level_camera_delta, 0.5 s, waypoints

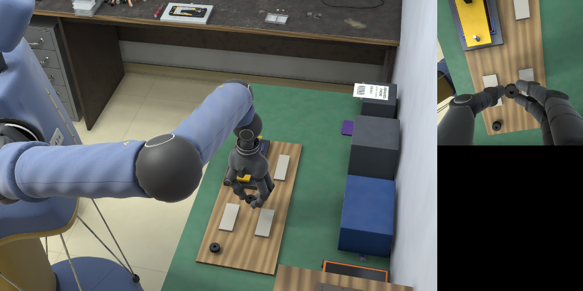R 21 1229 1123, 0 100 0, 89 0 -46, 18, tips 0 -21 176, 15 20 177, -15 20 177. Camera 2140, -4 68 74, 100 5 0

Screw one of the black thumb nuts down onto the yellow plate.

R481497603501468500485t500508497i500493498m500493497
